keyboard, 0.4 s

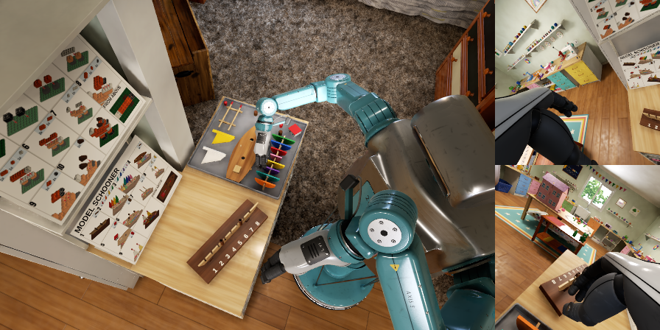R 65 1074 577, 10 97 -24, -35 -19 -92, 13, tips 15 33 125, 21 61 125, 4 61 126. L 89 603 111, 0 100 0, 94 0 33, 96, tips 15 12 123, 21 -106 124, 4 -106 125. Base. Camera 1273, 0 88 47, 100 0 0

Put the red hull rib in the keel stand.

R> d46 f40 w62 i1 e1 j4 x1
